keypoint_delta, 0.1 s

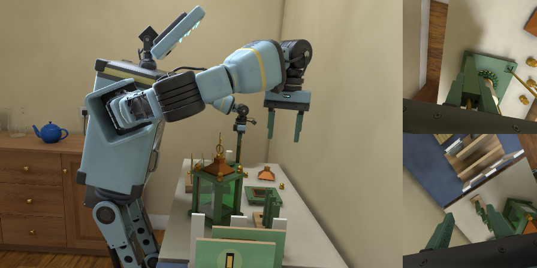R 225 177 753, 1 100 0, -92 1 38, 56. L 258 472 1755, -1 100 1, -3 1 -100, 22. Base. Camera 622, 1 24 97, 100 -5 0

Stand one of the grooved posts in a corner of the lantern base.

R500500500 L500501500499500484501500516
